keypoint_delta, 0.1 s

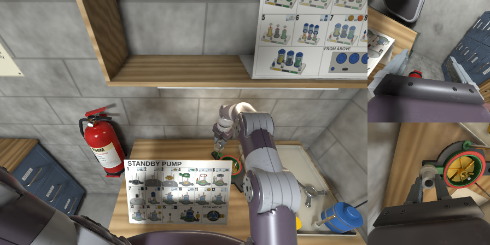R 195 688 553, -1 100 1, 62 1 -78, 31. L -384 589 118, 1 100 0, -96 1 -28, 94. Base. Camera 805, 0 69 72, 100 0 0

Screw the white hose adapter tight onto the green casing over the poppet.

R501505500505500492493500508 L500500500 B500500500
